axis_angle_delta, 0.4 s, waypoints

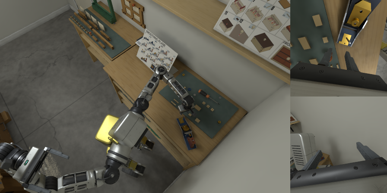R -39 -273 683, 97 6 -24, 8 -99 7, 110. L 333 374 94, 0 0 -100, -77 -64 0, 41. Base. Camera 314 -164 1321, -23 41 -88, 93 37 -7

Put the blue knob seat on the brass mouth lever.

right position: 0.0 0.0 0.0
left position: -0.8 14.6 -0.9; rotation: 0.01 0.02 1.00 9.6
base: 0.0 0.0 0.0
